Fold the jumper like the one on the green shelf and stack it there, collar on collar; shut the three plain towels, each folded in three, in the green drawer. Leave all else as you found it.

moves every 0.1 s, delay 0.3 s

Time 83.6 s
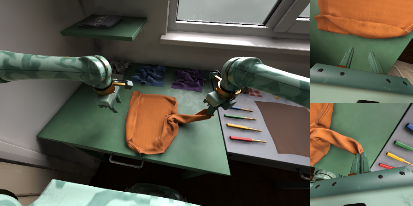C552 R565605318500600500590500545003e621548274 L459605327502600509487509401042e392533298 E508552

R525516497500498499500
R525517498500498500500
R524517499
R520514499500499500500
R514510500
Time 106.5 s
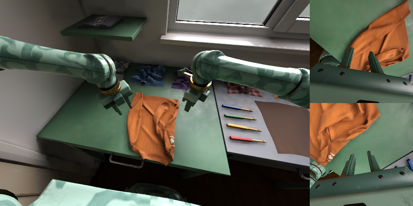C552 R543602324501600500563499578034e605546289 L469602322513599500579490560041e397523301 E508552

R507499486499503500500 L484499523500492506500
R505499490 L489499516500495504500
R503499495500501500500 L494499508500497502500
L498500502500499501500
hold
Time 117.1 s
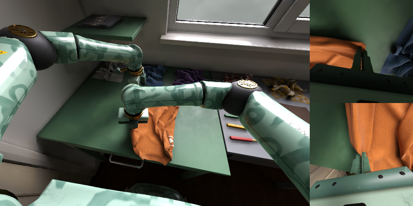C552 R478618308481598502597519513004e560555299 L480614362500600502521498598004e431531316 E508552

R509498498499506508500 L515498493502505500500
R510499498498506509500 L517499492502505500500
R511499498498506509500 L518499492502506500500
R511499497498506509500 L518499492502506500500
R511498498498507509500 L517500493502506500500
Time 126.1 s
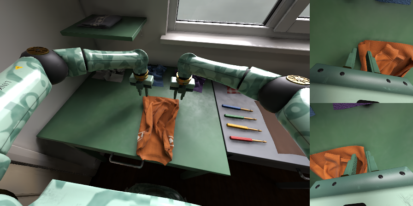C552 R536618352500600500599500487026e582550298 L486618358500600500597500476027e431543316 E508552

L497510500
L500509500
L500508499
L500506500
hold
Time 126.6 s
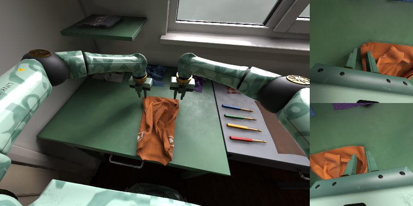C552 R536618352500600501599500487026e582550298 L484623358500600500597500477024e430544316 E508552

hold
L500499499
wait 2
L500501499
L500502499
L500502500
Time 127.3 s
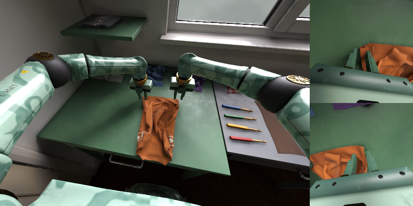C552 R536618352500600501599500487026e582550298 L484625358500600500597500477024e431546316 E508552

L500502500
L500502500
L500503499
L500503499
L500503499
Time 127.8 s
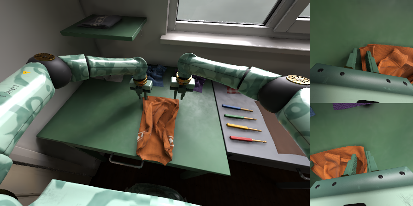C552 R536618352500600501599500487026e582550298 L484626358500600500597500477024e431547316 E508552

hold
L500502500
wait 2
L500502499
hold
L501502499500500500496
L501503499
L501503499
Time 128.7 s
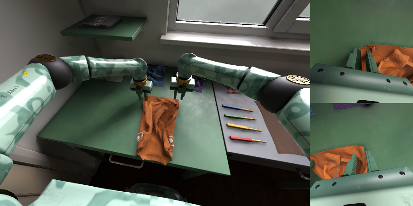C552 R536618352500600501599500487026e582550298 L484627358500600500597500477024e431547316 E508552

hold
L500502499500500501497
L501502499
L501503499500500501497
hold
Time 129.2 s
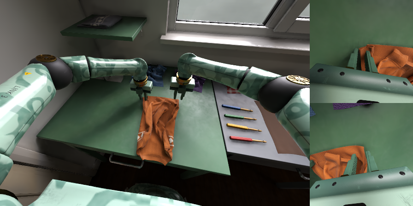C552 R536618352500600501599500487026e582550298 L485627358501600500597499477017e431548316 E508552

L500502499500500500497
hold
L500503499500500500495
L502503499500500501495
L503503498500500501495
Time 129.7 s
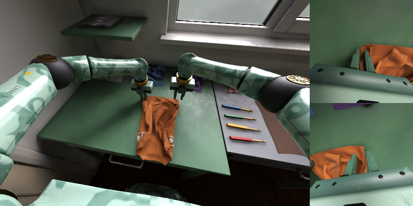C552 R536618352500600501599500487026e582550298 L485627358500600500597499476011e432548316 E508552

L503503498
hold
hold
hold
R501499499 L500499499500499500500
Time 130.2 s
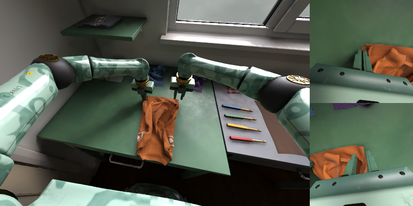C552 R536618352500600501599500487026e582550298 L486627358500600500597500477002e433548316 E508552

R504497497 L501495499
R507495495 L502491499500498500500
R508494494 L502487499500497500500
R508495494 L502487499500497500500
R508496495 L504490500500497500500
R508496495 L507492500502497501500
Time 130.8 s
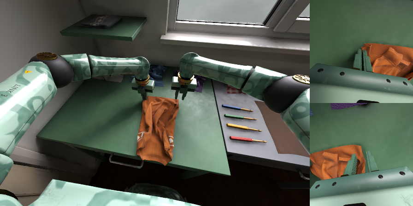C552 R538617351500600501599500487026e585549297 L487625358500600500598500479002e432546316 E508552

R508496495 L509493499503497503500
R508497495 L511494498503497504500
R506498496 L512495498504497504500
R505498498 L512497499504498503500
R504499499 L511500499504499503500
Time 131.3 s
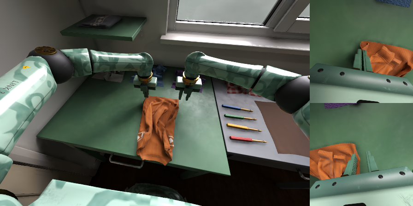C552 R542615348500600501599500487026e590548296 L490620358497600503599503484002e435543317 E508552

R503499499 L510504498504500504500
R503500499 L510506498503501504500
L508506498503500503500
L505505499
L502502499501500501500
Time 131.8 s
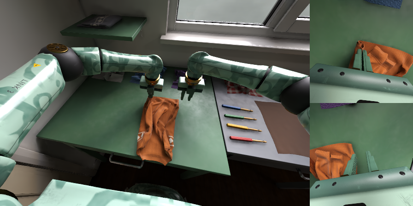C552 R544615347500600501599500487026e593548295 L496620357490599510599511487002e442541318 E508552

L501500499
hold
hold
L500500500
L499502500
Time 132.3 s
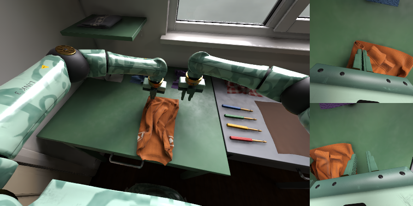C552 R545615347500600500599500487026e593548295 L498622357488599512598514487002e446542317 E508552

L499503500
L498503500
L499504500
L499504500
L499503500
L499502500
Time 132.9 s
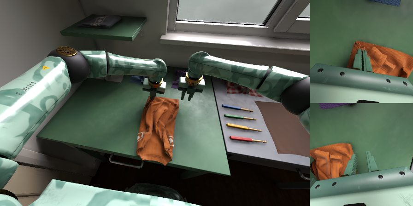C552 R545615347500600500599500487026e593548295 L498624357488599512598514487002e446543317 E508552

L499501500
hold
hold
L500500499500500500510
L500500499500500500507
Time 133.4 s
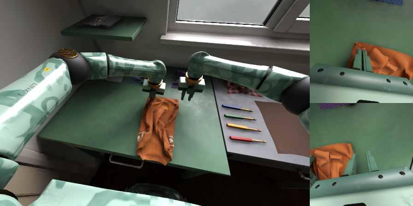C552 R545615347500600500599500487026e593548295 L497625358488599512598514487002e446544317 E508552

hold
L500499500
hold
hold
L500499499501500500508
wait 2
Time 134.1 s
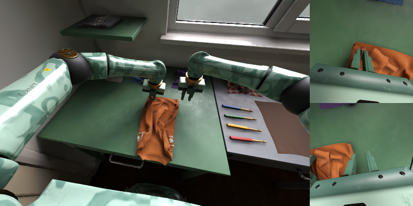C552 R545615347500600500599500487026e593548295 L497625358488599512598514487008e446544317 E508552

hold
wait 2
L505498499
L511495498499501500500
L512488497
L508482498
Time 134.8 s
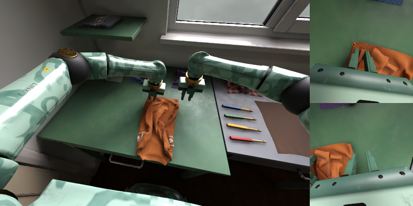C552 R545615347500600500599500487026e593548295 L498625357488598513598514487016e446544317 E508552

L505477498
L502475497500500500503
L498478497499504499500
L495483496498508498505
L488487494497510497500
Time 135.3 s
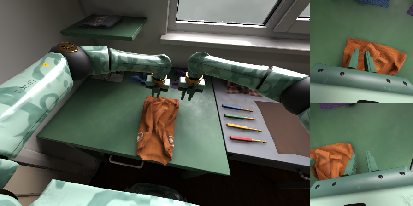C552 R545615347500600500599500487026e593548295 L502617357488599512598514486016e449541317 E508552

L482488493497511497508
L477489492497511497500e468492498
L474491491497511497503
L473493490497511497500
L474495490497511497500
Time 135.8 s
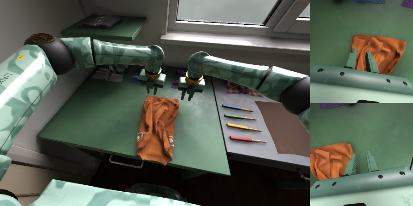C552 R545615347500600500599500487026e593548295 L495608353495599509595508468024e435535317 E508552

L475496489497512498500
L477497489498513500505
L479498488498513501500
L479498488498513501500
L479498487498513501500
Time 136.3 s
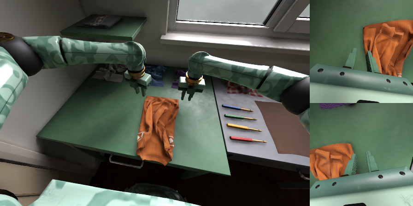C552 R545615347500600500599500487026e593547295 L482605348501600505585502448032e418534314 E508552

L479498486498514501505
L479498485498514501500
L480499485499513501500
L484499488499510501500
L488499491499507501500
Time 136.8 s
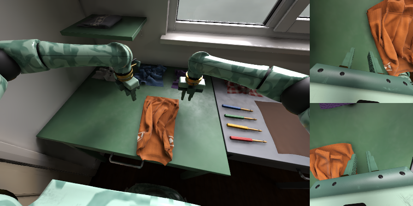C552 R545615347500600500599500487026e593548295 L472605341501600501571501430037e409535310 E508552

L494500495499504500500
L498500498
hold
hold
hold
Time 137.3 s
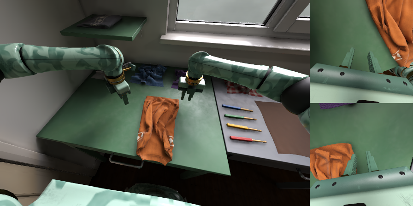C552 R545615347500600500599500487026e593547295 L465605337500600500560500420037e401535306 E508552

R497501501
R494503502
R490506504
R487508506499501500500
R486509506
R486508506
R489506505
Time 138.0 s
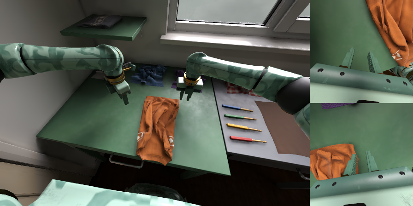C552 R542616349500600500599500487026e590549296 L465604337500600500560500420037e401535306 E508552

R492504503
R496502501
hold
hold
R500504500
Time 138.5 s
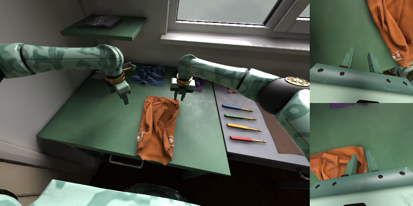C552 R536620352500600499599500486026e582551298 L465604337500600500560500420037e402535306 E508552

R500509500501499501500
R500511499
R500510499
R500506500
hold
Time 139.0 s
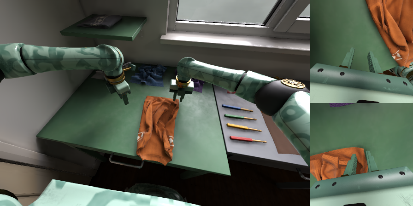C552 R536623352500600500599500487026e582553298 L465605337500600500560500420037e402535306 E508552

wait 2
R500500499
R500501499
R500502499
R500503500
R500503500
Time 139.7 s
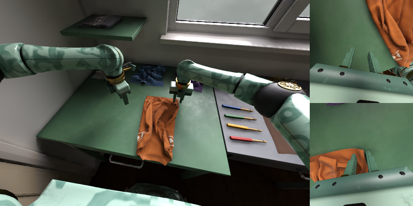C552 R536626352499600500599501487026e582555297 L465604337500600500560500420037e401535306 E508552

R500502500
R500502499
R500503499
hold
hold
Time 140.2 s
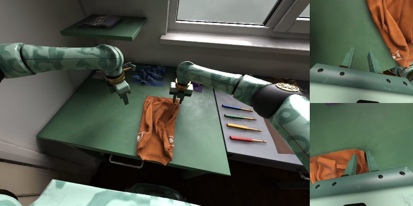C552 R536627352499600500599501487026e581555297 L465604337500600500560500420037e402535306 E508552

hold
hold
R500502500500500499497
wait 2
R500503499
R500503499500500500495
hold
R501502499500500499497
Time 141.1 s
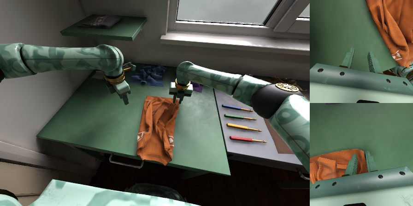C552 R535627352499600501599501487023e581555297 L465604337500600500560500420037e402535306 E508552

hold
R501503500500500499497
hold
R501503499499500500497
hold
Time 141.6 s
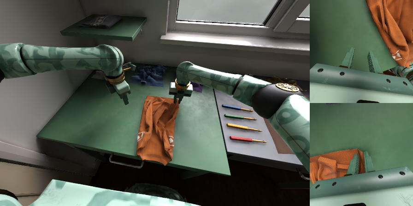C552 R535627352499600501599501487016e581555297 L465604337500600500560500420037e402535306 E508552

R500502500500501499495
R500502500500501499495
hold
R500503499
hold
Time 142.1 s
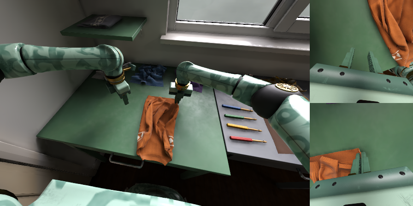C552 R535627352499600500599501487003e581556297 L465604337500600500560500420037e402535306 E508552

hold
hold
hold
R500502500
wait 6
R500503499
hold
hold
R500502500
hold
hold
hold
hold
R500503499
hold
hold
R500502500
hold
hold
hold
hold
R500503499
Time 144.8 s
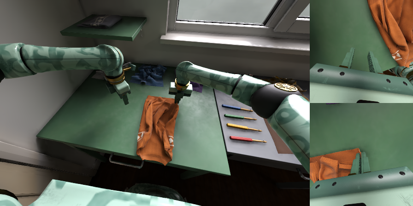C552 R535627352500600500599500486003e580556297 L465604337500600500560500420037e402535306 E508552

hold
hold
R500502500
hold
hold
hold
R500503499
hold
hold
hold
hold
R500502500
hold
hold
hold
R500503499
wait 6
R500498500
R500495500
R499491500
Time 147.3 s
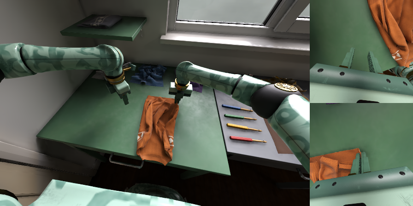C552 R535627352500600500599501486003e581556297 L465604337500600500560500420037e402535306 E508552

R498488499
R497488499500499499500
R497490500
R494491501501500498500
R491491501502500496500
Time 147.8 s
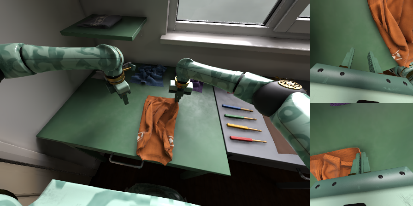C552 R534623352500600500599500487003e581554298 L465604337500600500560500420037e401535306 E508552

R489493501502500495500
R489495501502500496500
R489497501503500496500
R489500501503500496500
R489502501502499495500
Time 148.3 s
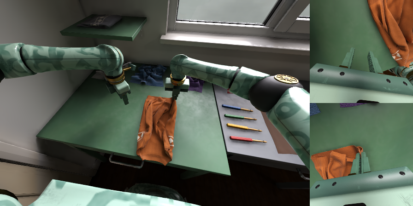C552 R530619353506600503599494487003e577550299 L465604337500600500560500420037e402535306 E508552

R490504500502499496500
R492505500502500497500
R495505500502500497500
R497502500
hold
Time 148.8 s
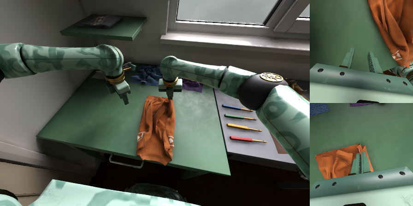C552 R524620353514599508598487487003e568550300 L465604337500600500560500420037e402535306 E508552

hold
hold
R500501500
R499503500
R499504499
R500504499
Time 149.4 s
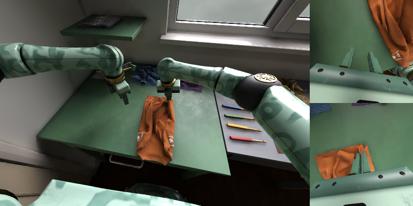C552 R524621353515598509598486487003e567551300 L465604337500600500560500420037e402535306 E508552

R500505499500501501500
R499505499
R499504500
R499503500
hold
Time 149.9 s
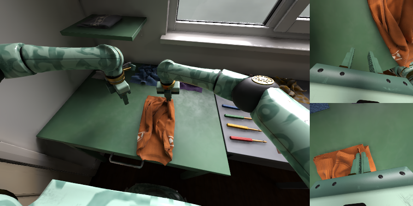C552 R523623353515599508598486487003e566552300 L465604337500600500560500420037e401535306 E508552

R500500499
hold
hold
R500500500500500500506
hold
R500499499500500500509
